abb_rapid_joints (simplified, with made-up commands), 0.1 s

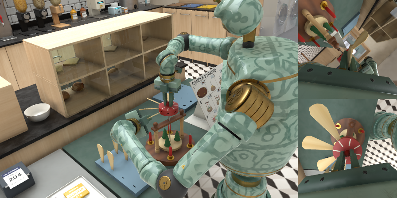R joints 95 32 -89 123 -127 112 -24, 361 -99 267, 0 -1 -100, -98 22 -1, 17. L joints 45 29 -48 93 133 -76 74, 434 -3 238, -19 -94 -29, 45 -35 82, 2. Torso joints 372. Base. Camera 129 901 853, 27 -84 -48, -96 -27 -7
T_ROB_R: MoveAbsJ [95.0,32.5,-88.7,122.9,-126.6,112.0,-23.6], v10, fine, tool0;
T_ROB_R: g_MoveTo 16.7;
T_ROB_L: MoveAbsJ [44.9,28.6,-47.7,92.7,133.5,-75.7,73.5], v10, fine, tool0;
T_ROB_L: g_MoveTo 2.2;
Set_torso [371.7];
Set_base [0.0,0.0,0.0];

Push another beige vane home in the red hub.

T_ROB_R: g_MoveTo 0.0;
T_ROB_L: MoveAbsJ [44.4,28.2,-48.1,94.2,131.8,-74.2,74.1], v60, fine, tool0;
T_ROB_L: g_MoveTo 0.2;
Set_base [0.0,0.1,0.0];
